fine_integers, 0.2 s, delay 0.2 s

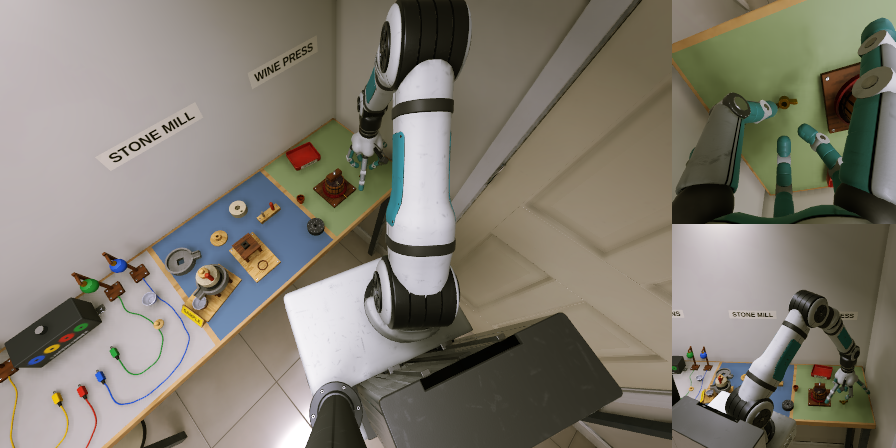R 563 -168 71, 0 0 -100, 74 67 0, 36, tips 0 -26 146, 105 -34 136, 15 21 146, -15 21 146, -105 -34 136. Camera 3 162 850, 43 -17 -89, -37 -93 0
56323,-16846,7120,12752,28670,-40,3565,0,-2614,14638,10474,-3390,13597,1500,2066,14618,-1523,2083,14595,-10473,-3391,13598

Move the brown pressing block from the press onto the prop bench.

55293,-10958,14576,14846,27711,-54,3709,0,-2621,14666,11274,-3690,12997,1488,2070,14630,-1596,2167,14635,-11273,-3691,12998
